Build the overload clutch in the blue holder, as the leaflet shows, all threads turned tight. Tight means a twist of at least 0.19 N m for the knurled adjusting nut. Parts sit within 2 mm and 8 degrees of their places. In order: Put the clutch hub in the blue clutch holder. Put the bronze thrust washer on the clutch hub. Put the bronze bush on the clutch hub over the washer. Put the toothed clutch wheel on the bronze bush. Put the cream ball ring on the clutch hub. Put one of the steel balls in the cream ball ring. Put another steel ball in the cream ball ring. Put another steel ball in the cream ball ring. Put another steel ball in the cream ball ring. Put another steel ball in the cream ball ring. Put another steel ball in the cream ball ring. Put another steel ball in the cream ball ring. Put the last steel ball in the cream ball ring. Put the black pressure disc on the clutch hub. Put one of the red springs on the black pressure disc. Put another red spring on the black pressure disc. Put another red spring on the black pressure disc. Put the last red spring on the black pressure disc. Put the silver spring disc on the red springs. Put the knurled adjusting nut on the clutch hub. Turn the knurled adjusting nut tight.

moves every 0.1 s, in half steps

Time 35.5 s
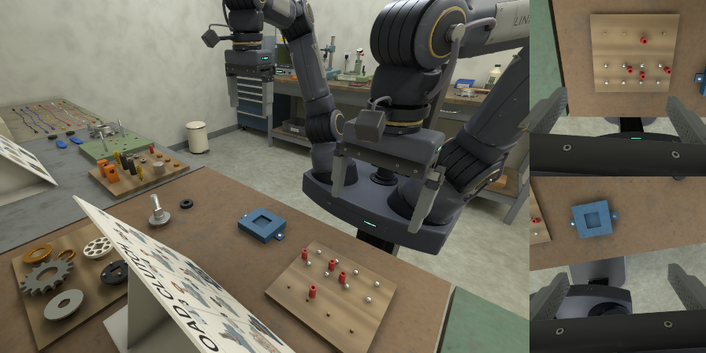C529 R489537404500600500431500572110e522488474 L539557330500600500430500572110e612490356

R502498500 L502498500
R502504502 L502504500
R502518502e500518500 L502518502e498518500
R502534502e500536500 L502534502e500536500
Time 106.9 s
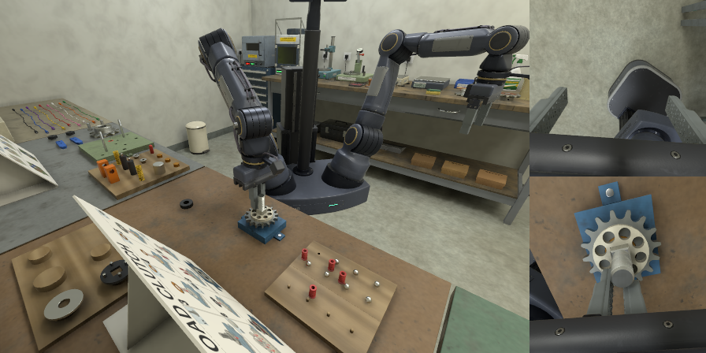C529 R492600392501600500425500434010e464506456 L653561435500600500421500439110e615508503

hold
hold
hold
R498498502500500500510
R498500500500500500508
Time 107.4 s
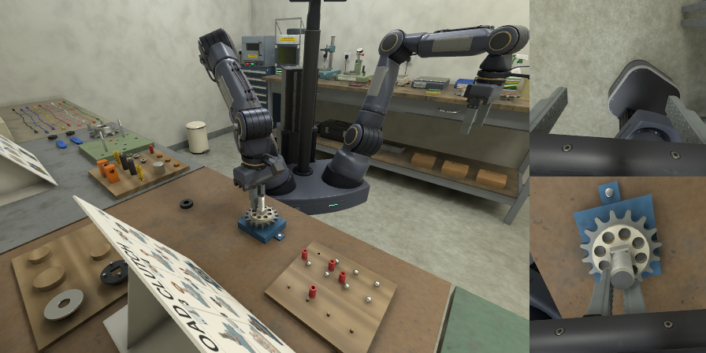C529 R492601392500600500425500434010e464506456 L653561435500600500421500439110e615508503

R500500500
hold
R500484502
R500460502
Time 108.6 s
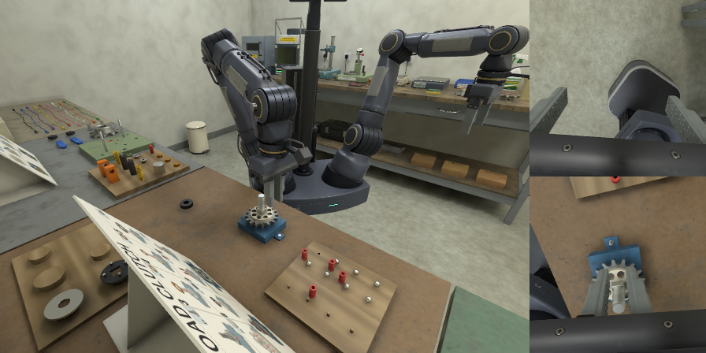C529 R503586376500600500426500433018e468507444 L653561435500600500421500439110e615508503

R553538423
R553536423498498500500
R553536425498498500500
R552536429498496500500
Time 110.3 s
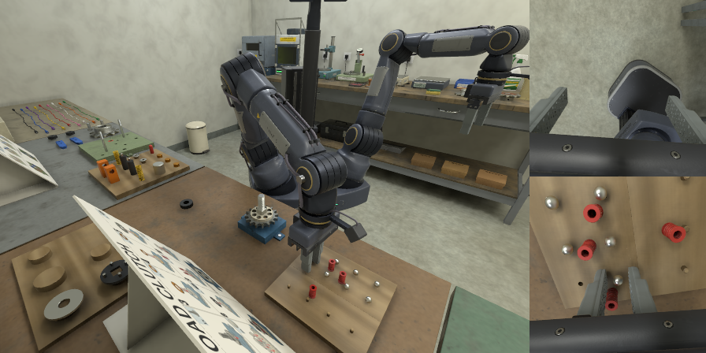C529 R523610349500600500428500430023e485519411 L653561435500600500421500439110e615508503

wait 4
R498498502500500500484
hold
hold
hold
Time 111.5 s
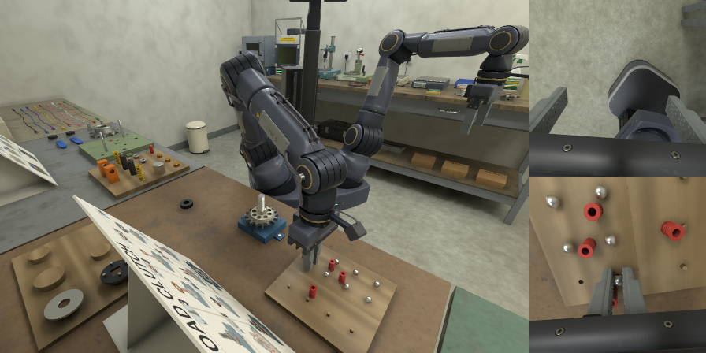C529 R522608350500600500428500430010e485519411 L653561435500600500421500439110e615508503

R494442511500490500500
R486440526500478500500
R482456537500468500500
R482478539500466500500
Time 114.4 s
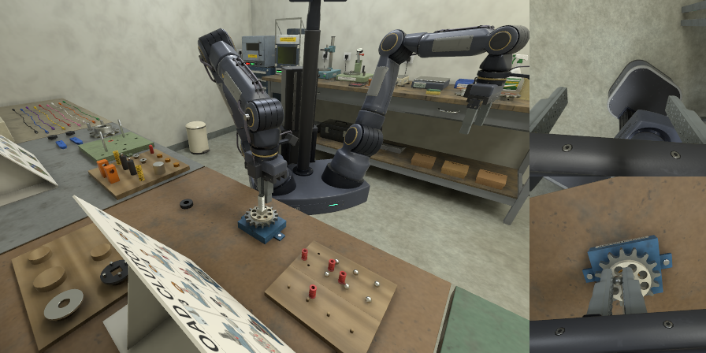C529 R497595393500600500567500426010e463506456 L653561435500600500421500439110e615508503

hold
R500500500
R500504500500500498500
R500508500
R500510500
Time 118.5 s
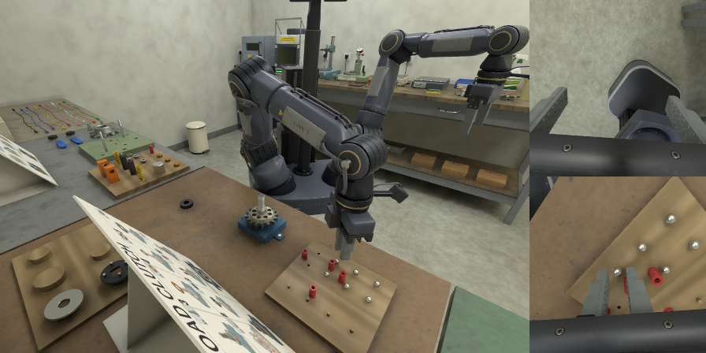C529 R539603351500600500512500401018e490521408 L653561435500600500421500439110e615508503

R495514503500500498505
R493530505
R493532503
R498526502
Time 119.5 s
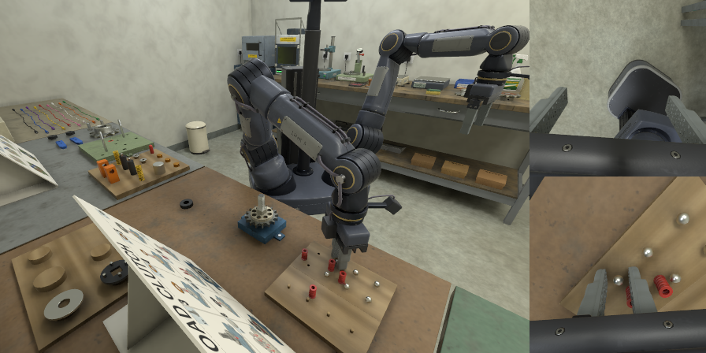C529 R539610352500600500512500401023e490523407 L653561435500600500421500439110e615508503

hold
hold
R500500502
hold
hold
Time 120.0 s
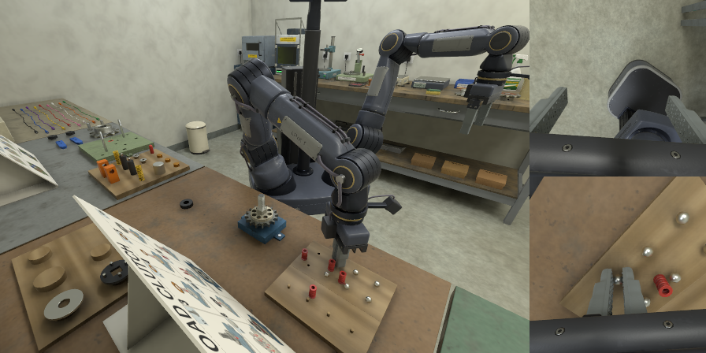C529 R539610352500600500511500401010e490523407 L653561435500600500421500439110e615508503

R497484503
R492458509
R474444525
R448454550500502500500
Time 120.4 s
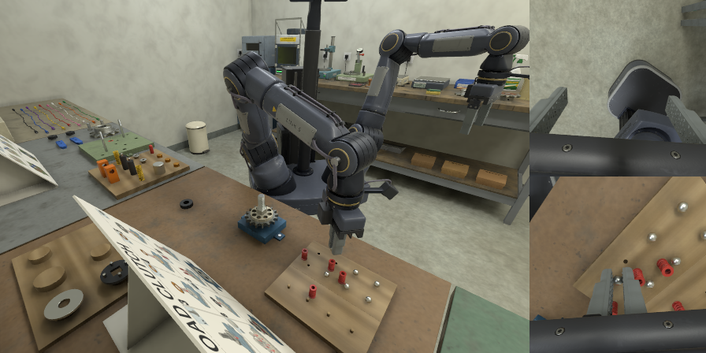C529 R535601356501600500511500401010e487519411 L654561435500600500421500439110e615508503

R430464569
R423474576500502500500
R420480577
R422480578
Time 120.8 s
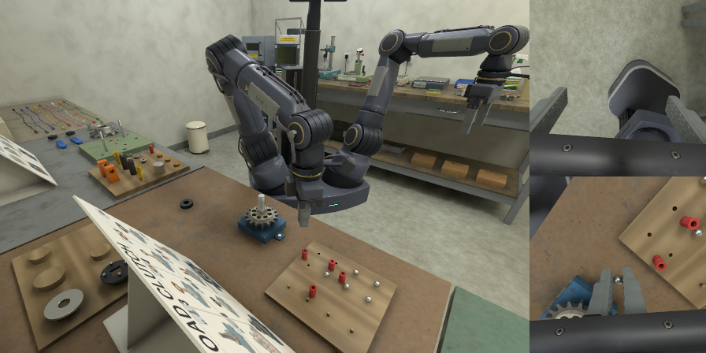C529 R518596372501600499510499401010e474511428 L653561435500600500421500439110e615508503

R423480576502502500500
R423480576
R433492566500502502500
R453510547
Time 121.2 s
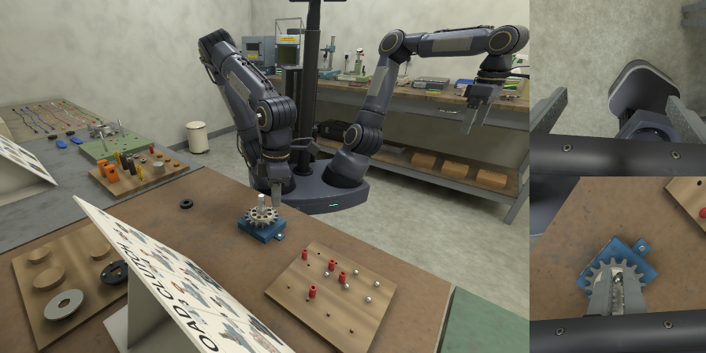C529 R503594387500600499509499400010e466507448 L653561435500600500421500439110e615508503

R474516525
R490510510
R497502503
hold
hold
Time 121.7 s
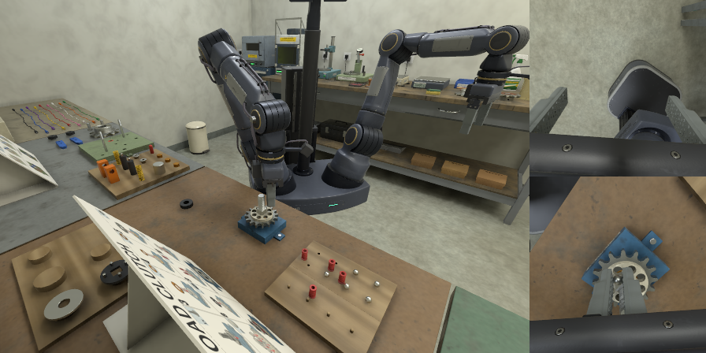C529 R501595389500600500509500400010e465507452 L653561435500600500421500439110e615508503

hold
R500502500502500498500
R500506502
R498510502
R498514502
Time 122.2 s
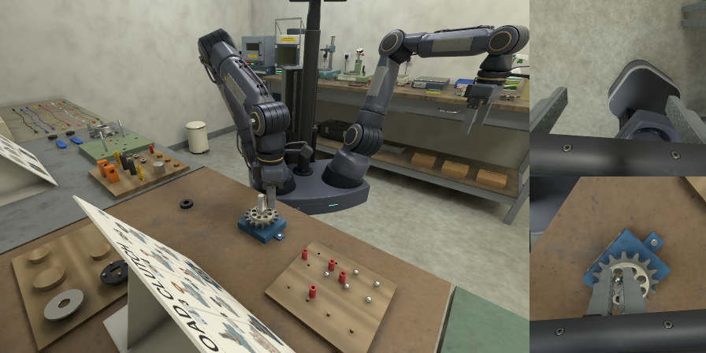C529 R501597389501600501509501400010e465507451 L653561435500600500421500439110e615508503

R500516502
R500516502
R500512500
hold
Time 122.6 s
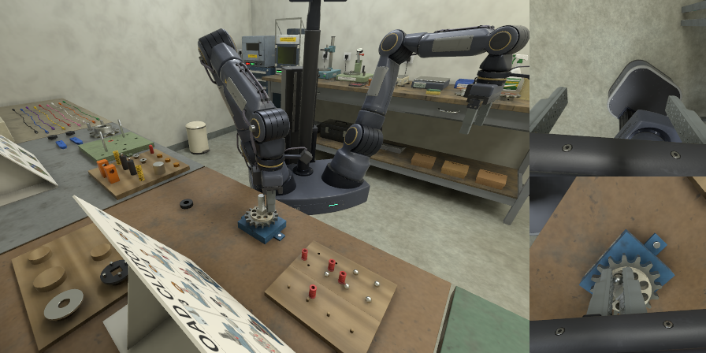C529 R501600389501600501509501400010e465507449 L653561435500600500421500439110e615508503

hold
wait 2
R500500502498500500510
R500500502498500500508
R498498502500500500500
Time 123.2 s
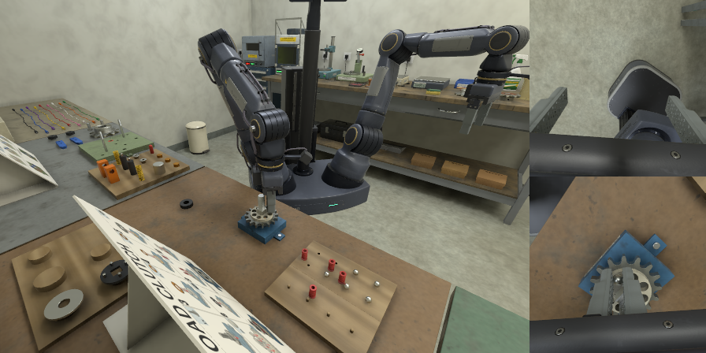C529 R501601389501600500509500400010e465507449 L653561435500600500421500439110e615508503

hold
R500500502
hold
R500496498
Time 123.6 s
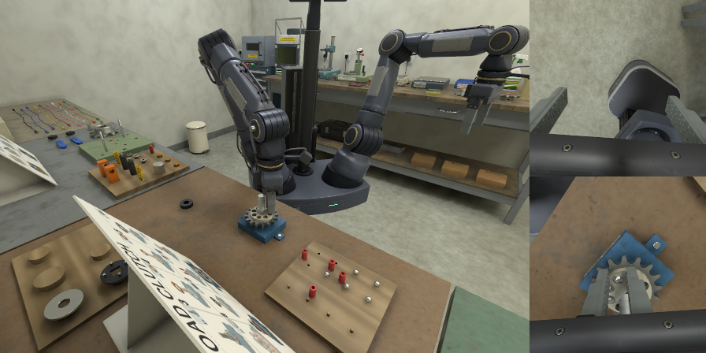C529 R501601389501600500509500400018e465507449 L653561435500600500421500439110e615508503

R506480489
R516468473
R532478445
R545498424
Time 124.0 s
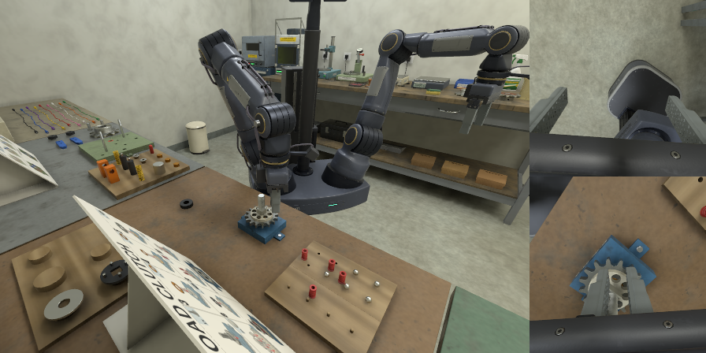C529 R505596382501600500509500400018e467507443 L653561435500600500421500439110e615508503

R551506413500498500500
R552506411
R552506411498498500500
R551504413
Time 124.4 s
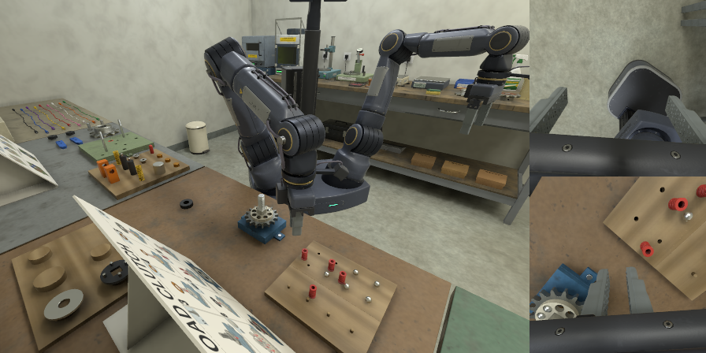C529 R516597362500600501510501400018e475513423 L653561435500600500421500439110e615508503

R554504411498498500500
R548508418
R535518442
R520526465
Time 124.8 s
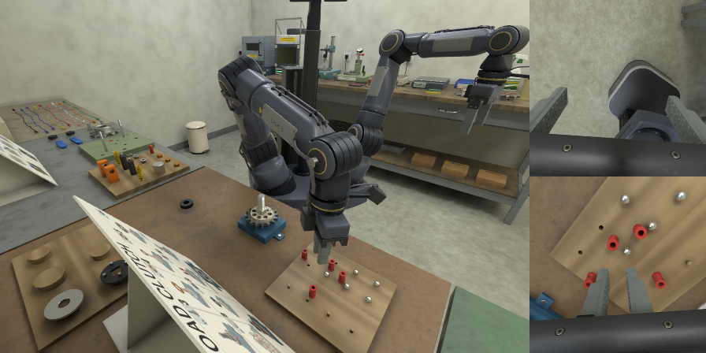C529 R527600345500600501511501401018e485522408 L653561434500600500421500439110e615508503

R507518485
R500506498
hold
R498498502
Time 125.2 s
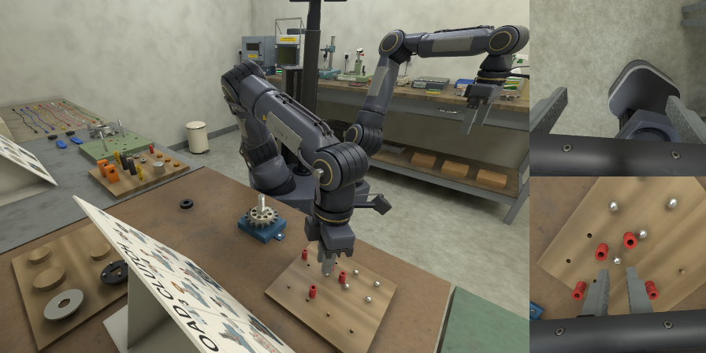C529 R528603343500600500511500401018e486523406 L653561435500600500421500439110e615509503

R498500502500500500505
R502514502500498500500
R503528503
R502532502
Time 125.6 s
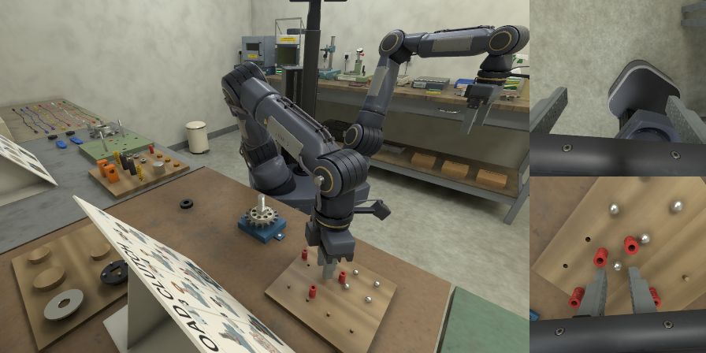C529 R529607343500600500512500401023e487524405 L653561435500600500421500439110e615508503

R500526502
R498514502
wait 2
R500498502
hold
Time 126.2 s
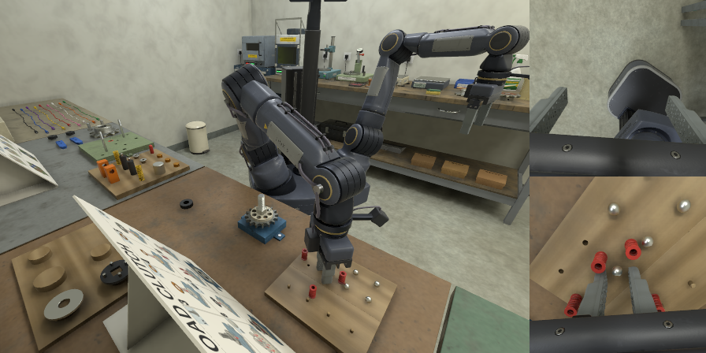C529 R529610343500600500512500401023e487525404 L653561435500600500421500439110e615508503

hold
hold
R500498502
hold
hold
R500498502500500500484
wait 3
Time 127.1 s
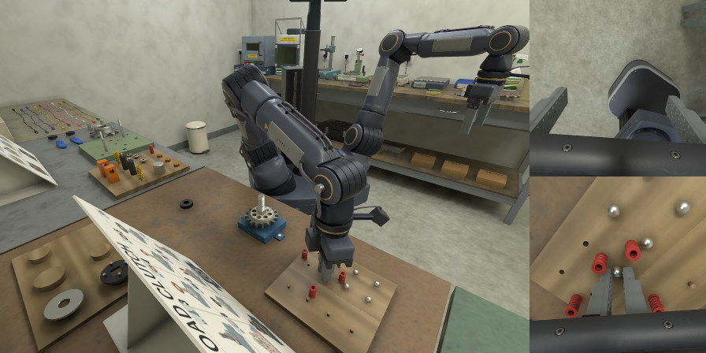C529 R529609343500600500512500401011e487525404 L653561435500600500421500439110e615508503

hold
hold
R497496503
R492476509
R484456517
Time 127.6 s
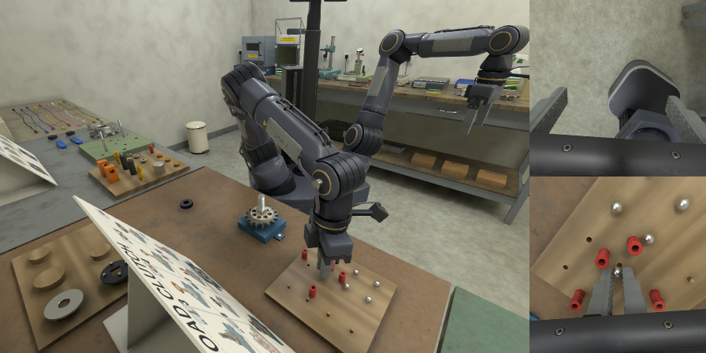C529 R528606344500600500512500401010e486524405 L653561435500600500421500439110e615509503

R465448538500502500500
R446452554
R435454564500502500500
R435454566500502500500
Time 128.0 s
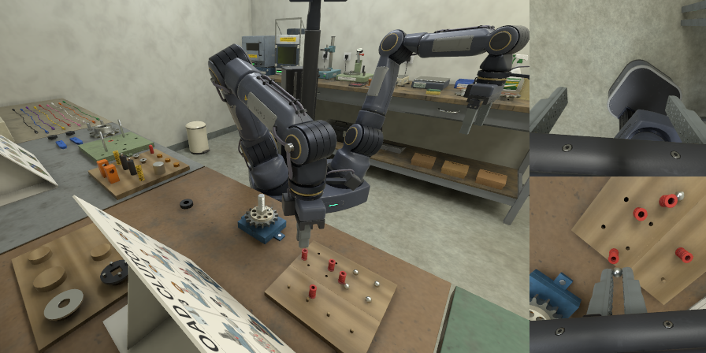C529 R516596356500600499510499401010e478516418 L653561435500600500421500439110e615508503

R439456565502504500500
R439456565
R437456566500502502500
R437454564500502502500
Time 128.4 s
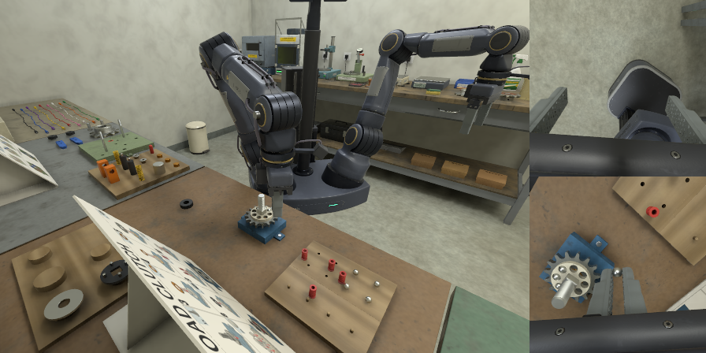C529 R502586370500600499508499400010e469509436 L653561435500600500421500439110e615508503

R435454566502502500500
R437460566502504500500
R438474569
R443498566500502500500
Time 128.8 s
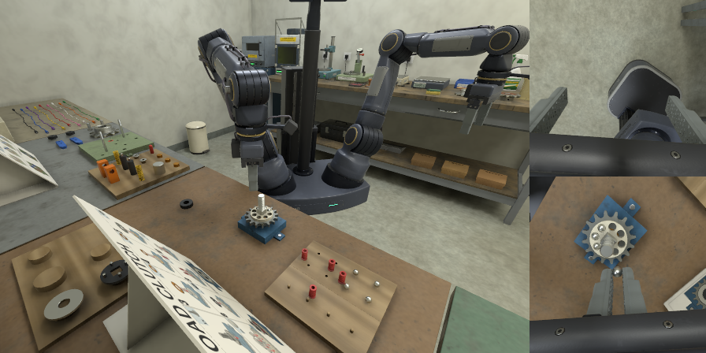C529 R489579385500600500506500400010e464506455 L653561435500600500421500439110e615508503

R471540541500502500500
R496572518
R508572502
R511556498
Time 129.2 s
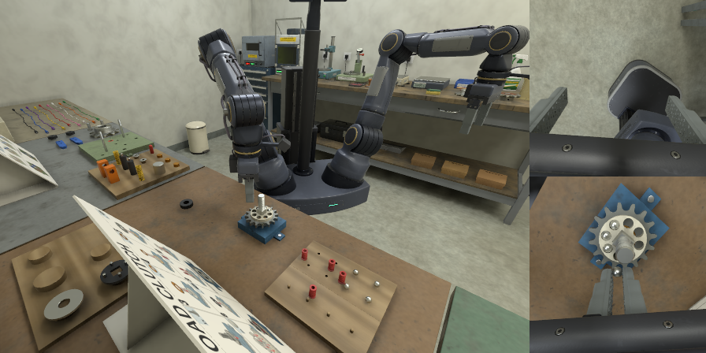C529 R488593388500600500505500400010e463506458 L653561435500600500421500439110e615508503

R506528499
hold
hold
R500500502
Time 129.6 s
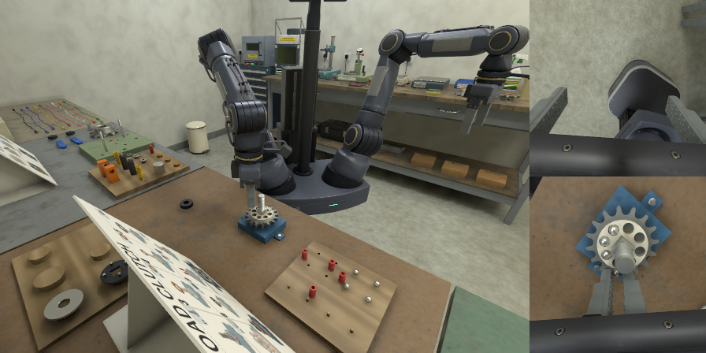C529 R488595388500600500505500400010e463506456 L653561435500600500421500439110e615508503

R502502502
R502506502500500498500
R500510500
R500514502
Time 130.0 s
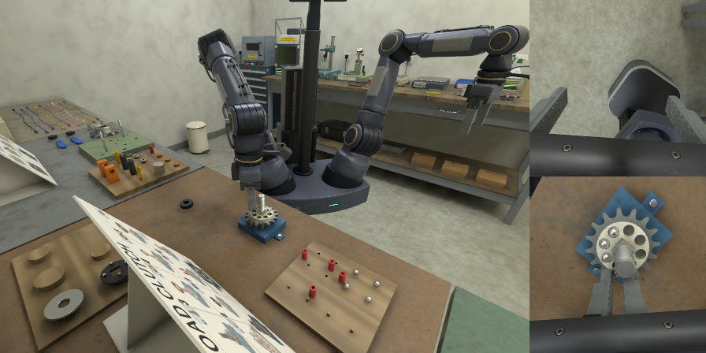C529 R488597388501600500505500400010e463506455 L653561435500600500421500439110e615508503

R500516502
R500516500
R498512500
R498506502
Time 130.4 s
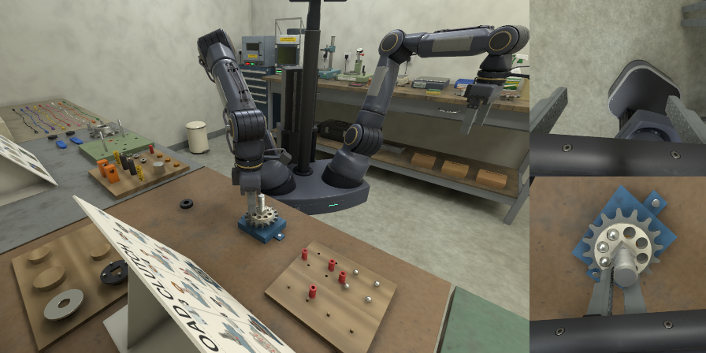C529 R488600388501600500505500400010e464507454 L653561435500600500421500439110e615508503

R500500502
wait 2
R500500502500500500510
R500500502500500500508
hold
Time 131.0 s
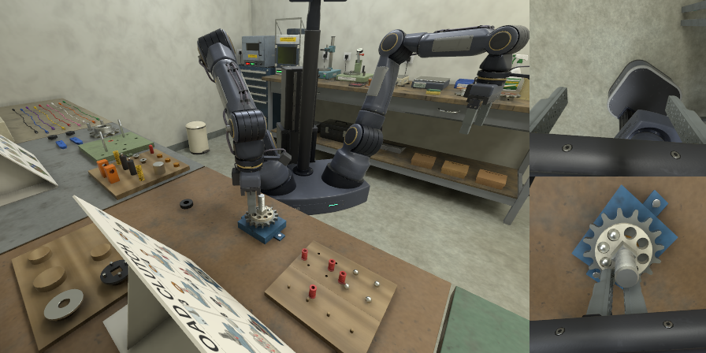C529 R489600388501600500505500400017e464507454 L653561435500600500421500439110e615508503

hold
R500494502
R500472502
R500448500
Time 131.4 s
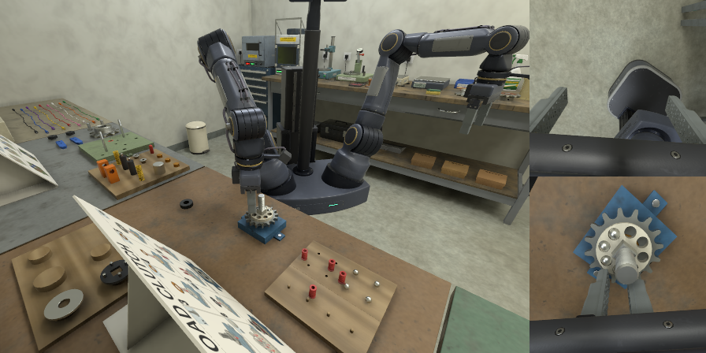C529 R488599388501600500505500400018e463507455 L653561435500600500421500439110e615508503

R500432500
R504426499500502500500
R522436484500508500500
R544454466500516500500
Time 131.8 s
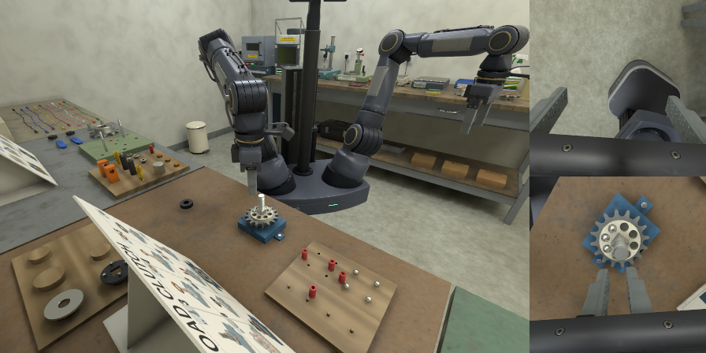C529 R491583387501600500502500400018e463506458 L653561435500600500421500439110e615508503

R563486452502522500500
R573516444500526500500
R576528442500526500500
R576526442500526500500
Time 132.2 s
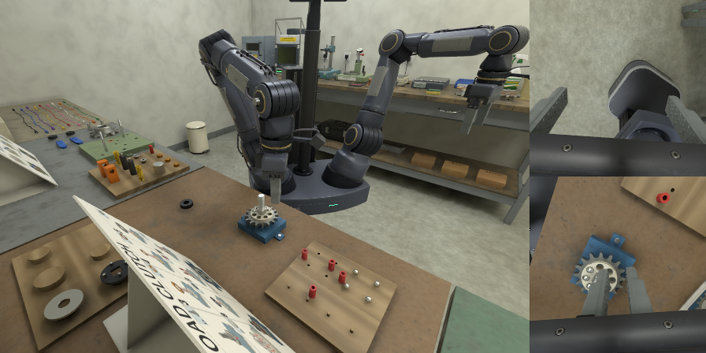C529 R506584375500600500484500401018e468508441 L653561435500600500421500439110e615508503

R575526444498528500500
R575526444498528500500
R576526442498526500500
R574526442500526500500
